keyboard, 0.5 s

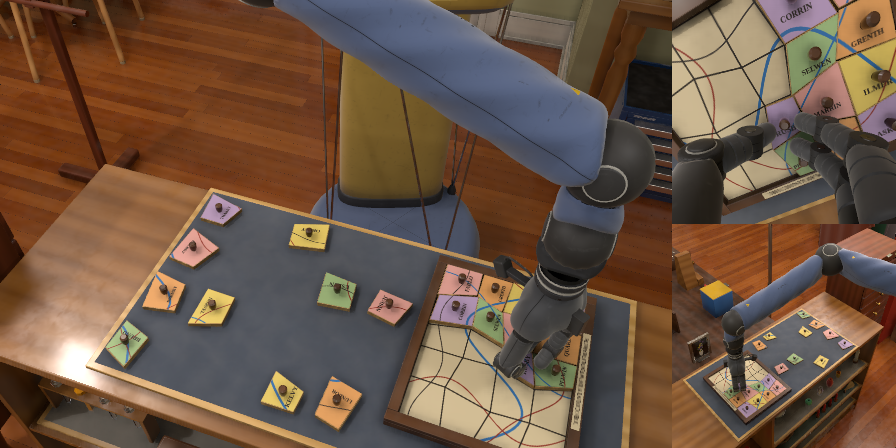R 269 796 472, 0 100 0, 77 0 64, 16, tips 0 -20 177, 15 20 178, -15 18 178. Base. Camera 1646, 0 74 68, 100 0 0

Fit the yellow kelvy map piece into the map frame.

> a12 r20 s2 q1 index 0 -2 0
